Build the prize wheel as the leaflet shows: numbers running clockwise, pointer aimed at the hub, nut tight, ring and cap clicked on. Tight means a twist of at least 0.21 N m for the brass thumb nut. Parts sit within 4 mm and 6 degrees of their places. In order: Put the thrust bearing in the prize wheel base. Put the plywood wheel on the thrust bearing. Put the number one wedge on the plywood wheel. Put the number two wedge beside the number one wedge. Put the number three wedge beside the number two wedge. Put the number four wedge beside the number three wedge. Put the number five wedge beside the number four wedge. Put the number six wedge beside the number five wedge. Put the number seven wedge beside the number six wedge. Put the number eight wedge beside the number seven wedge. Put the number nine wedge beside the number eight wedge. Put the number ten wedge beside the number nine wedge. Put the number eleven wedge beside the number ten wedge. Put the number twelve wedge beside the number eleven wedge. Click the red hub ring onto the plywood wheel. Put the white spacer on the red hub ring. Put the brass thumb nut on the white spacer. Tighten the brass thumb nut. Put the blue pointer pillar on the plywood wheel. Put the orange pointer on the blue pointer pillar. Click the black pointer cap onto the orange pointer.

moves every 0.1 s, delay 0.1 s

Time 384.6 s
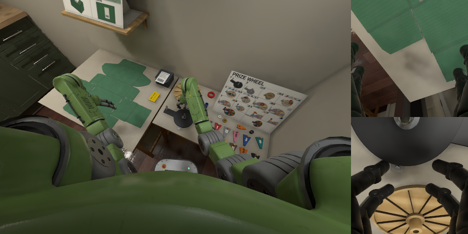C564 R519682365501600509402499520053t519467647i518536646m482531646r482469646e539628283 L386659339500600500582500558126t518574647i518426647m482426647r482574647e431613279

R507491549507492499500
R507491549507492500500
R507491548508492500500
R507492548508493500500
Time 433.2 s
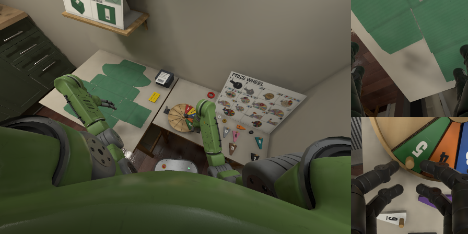C564 R534679323496600501526500597027t519479647i518522647m482519646r482481646e549640249 L386660339500600500582500558126t518574647i518426647m482426647r482574647e431614279

R552493500499513499500
R557499499500514499500
R558502497500514499500m500501500
R558503495499514499500
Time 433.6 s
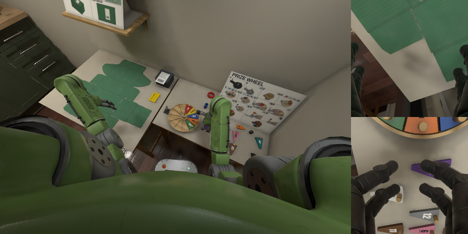C564 R555677323497600502543500590028t519478647i518522647m482522647r482478647e550640250 L386660339500600500582500558126t518574647i518426647m482426647r482574647e431614279

R558504494499514498500
R558504492500515498500
R558504490500515498500
R557503488499515498500
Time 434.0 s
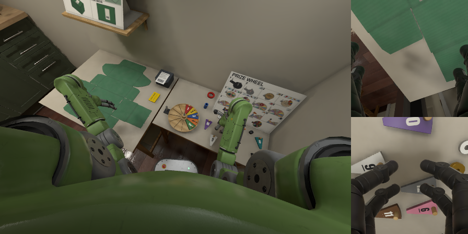C564 R578678320498600501561500579028t519478647i518522647m482522647r482478647e552640252 L386660339500600500582500558126t518574647i518426647m482426647r482574647e431614279

R557504487499514498500
R555505486499514499500
R548507486500512499500
R535510488500509498500
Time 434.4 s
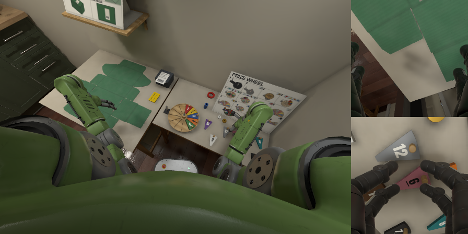C564 R601680315499600500575501566028t519478647i518522647m482522647r482478647e558639256 L385660339500600500582500558126t518574647i518426647m482426647r482574647e431614279

R521510492499505498500
R509505497
R502501499500501499500
R500499499
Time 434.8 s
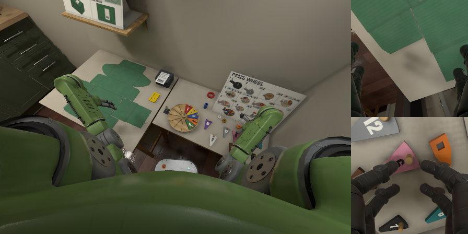C564 R608683312500600500579500561028t519478647i518522647m482522647r482478647e559640257 L385660339500600500582500558126t518574647i518426647m482426647r482574647e431614279

hold
R501504499t500506500i500494500m500495500r500505500
R501512498
R500516498t500506500i500494500m500495500r500505500
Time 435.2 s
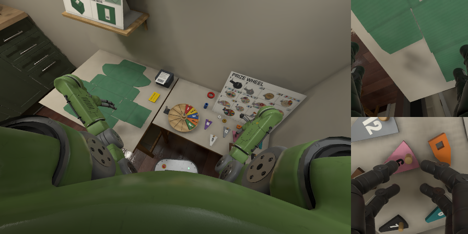C564 R609685312500600500580500560022t519481647i518519647m482520647r482480647e559640256 L385660339500600500582500558126t518574647i518426647m482426647r482574647e431614279

R500515499t500506500i500494500m500495500r500505500
R500510499t500506500i500494500m500495500r500505500
R500505499i500494500m500495500r500505500
R500501499t500501499i500499499m500495500r500505500
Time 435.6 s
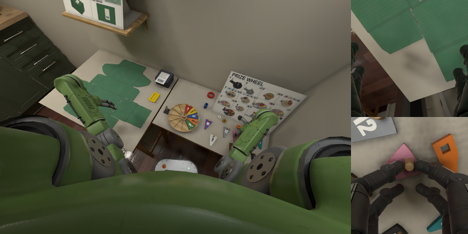C564 R609690312500600500580500560009t519488647i518513647m482514647r482486647e558640255 L385660339500600500582500558126t518574647i518426647m482426647r482574647e431614279

Rt500505498i500494497m500496498r500504498
Rt500509496i500488495m500491496r500509496
Rt500513495i500482493m500487494r500513494
Ri500482492m500489495r500511495
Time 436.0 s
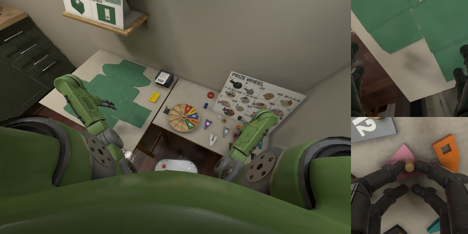C564 R609690312500600500580500560007t519489647i518512647m482507644r482493644e558640255 L385660339500600500582500558126t518574647i518426647m482426647r482574647e431614279

Rt500513495i500481492m500491496r500509496
Rt500512495i500482492m500492496r500508496
Rt500511495i500483493m500493497r500507497
Rt500510495i500485493m500494497r500506497
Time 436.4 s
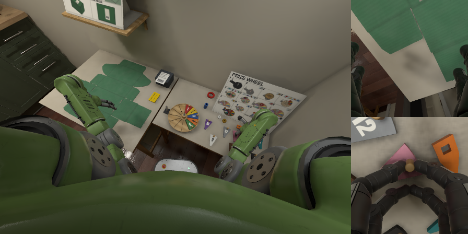C564 R609690312500600500580500560006t519490647i518512647m482506644r482494644e558640255 L385660339500600500582500558126t518574647i518426647m482426647r482574647e431614279

R498493500500496500500t500509496i500486494m500495498r500505498
R494481501501488500500m500496498r500504498
R484475505501476500500m500495498r500505498
R471477510501465500500
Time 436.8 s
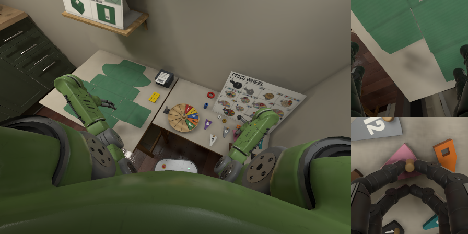C564 R605684313501600501568499573007t519490647i518512647m482506644r482494644e557640255 L385660339500600500582500558126t518574647i518426647m482426647r482574647e431614279

R462483512500457500500
R458489512501454500500
R456492512501454501500
R456494510501454501500
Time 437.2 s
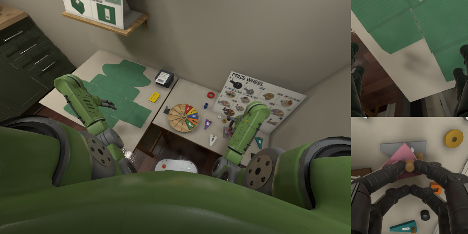C564 R591679318501600502520498598007t519490647i518512647m482506644r482494644e554639254 L386660339500600500582500558126t518574647i518426647m482426647r482574647e431614279

R456494509501454501500
R455494507501454502500
R455494506501454502500
R455494505501454502500
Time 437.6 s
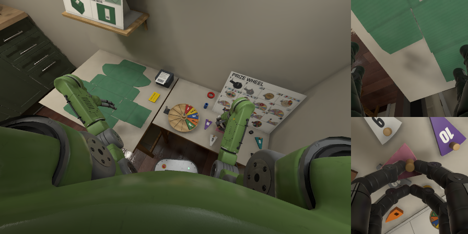C564 R570676322498600503448497585007t519490647i518512647m482506644r482494644e551638251 L385660339500600500582500558126t518574647i518426647m482426647r482574647e431614279

R455494504501454502500
R455494502500454502500
R456494501500455502500
R456494500500455502500
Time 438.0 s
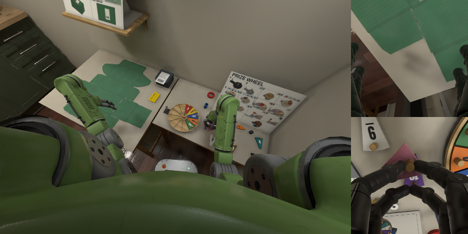C564 R551674324495600500407496536007t519490647i518512647m482506644r482494644e550636251 L386660339500600500582500558126t518574647i518426647m482426647r482574647e431614279

R455494498500454502500
R455494496500454502500
R455494495499454502500
R455495494499454502500
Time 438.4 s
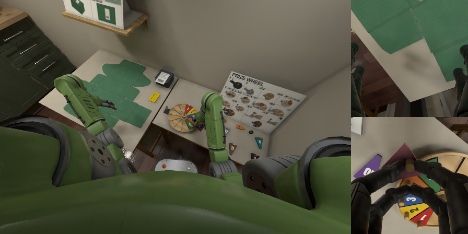C564 R532672323495600496405494471007t519490647i518512647m482506644r482494644e548632253 L386660339500600500582500558126t518574647i518426647m482426647r482574647e431614279

R456499493499455502500
R457505492499455502500
R465513493499459502500
R479520495500468502500
